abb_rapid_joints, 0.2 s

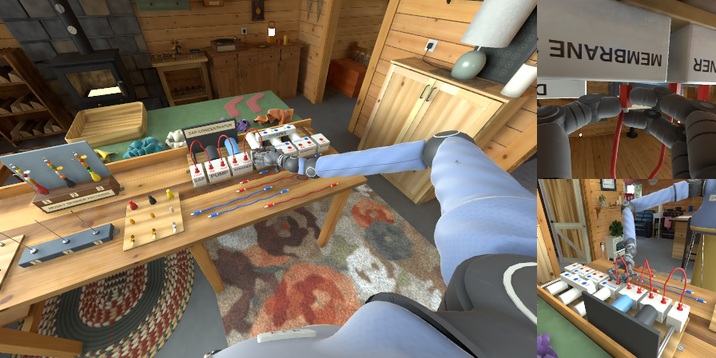R joints 69 51 -106 96 20 -18 -11, 957 -194 103, 86 44 -26, -45 89 2, 3, tips 0 -17 158, 15 13 158, -15 5 159. Torso joints 756. Base. Head -16 46. Camera 113 -11 761, 68 -20 -71, -28 -96 0
MoveAbsJ [69.0,50.9,-105.9,96.0,20.3,-18.4,-10.6], vmax, fine, tool0;
g_MoveTo 2.9;
Set_thumb [0.0,-16.7,158.1];
Set_index [15.2,12.5,158.4];
Set_middle [-15.2,5.0,159.2];
Set_torso [756.2];
Set_base [0.0,0.0,0.0];
Set_head [-16.0,45.9];

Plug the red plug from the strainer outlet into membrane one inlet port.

MoveAbsJ [68.0,50.3,-106.1,94.7,20.9,-17.7,-10.5], vmax, fine, tool0;
g_MoveTo 0.0;
Set_thumb [0.0,5.0,144.1];
Set_index [15.2,-3.8,150.2];
Set_middle [-15.2,-12.2,148.2];
Set_torso [755.2];
Set_base [-0.1,-0.1,0.0];
